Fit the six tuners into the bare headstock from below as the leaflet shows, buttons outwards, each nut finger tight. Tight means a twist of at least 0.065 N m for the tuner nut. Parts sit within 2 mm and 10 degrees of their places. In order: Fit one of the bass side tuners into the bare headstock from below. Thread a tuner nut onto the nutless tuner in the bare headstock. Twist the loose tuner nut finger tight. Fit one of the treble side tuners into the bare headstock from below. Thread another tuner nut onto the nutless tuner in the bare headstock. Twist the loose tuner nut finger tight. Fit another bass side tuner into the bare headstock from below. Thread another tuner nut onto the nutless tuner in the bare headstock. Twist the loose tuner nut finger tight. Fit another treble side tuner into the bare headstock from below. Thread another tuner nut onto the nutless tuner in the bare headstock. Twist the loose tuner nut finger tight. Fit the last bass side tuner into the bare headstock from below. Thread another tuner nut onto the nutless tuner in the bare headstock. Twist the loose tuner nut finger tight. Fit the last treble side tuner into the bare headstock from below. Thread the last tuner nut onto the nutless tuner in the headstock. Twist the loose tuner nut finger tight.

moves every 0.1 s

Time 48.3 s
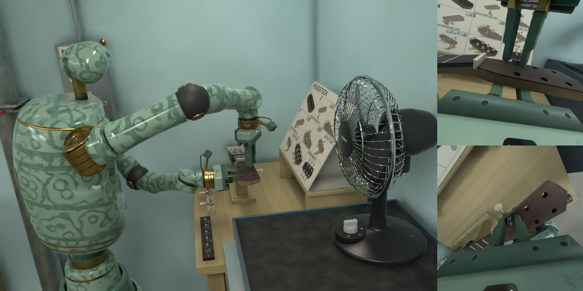C520 R515635568500600500470500404021e475564509 L515645569600500506506500400023e408658613

R499499500500442500500
R499499500501442500500
R499499499501442501500
R499499500500442500500
R499499500500442500500
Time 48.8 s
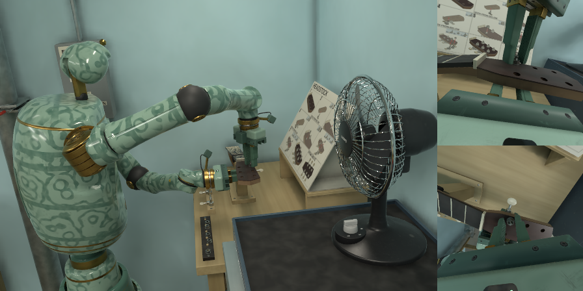C520 R515635568500600500568500426021e476565509 L515645569600500506506500400023e408658613

R499499500501442500500
R499499499501442501500
R499499500500441501500
R499499500500442500500
R499499500501442500500
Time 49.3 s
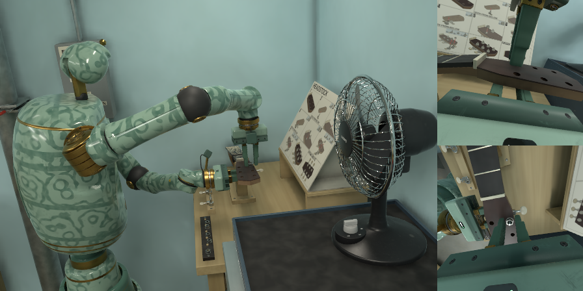C520 R515635568500600500598500522021e476565509 L515645569600500506506500400023e408658613

R499500499501442500500
R499500500500443501500
R499499500500460500500
R499499500500483500479
hold
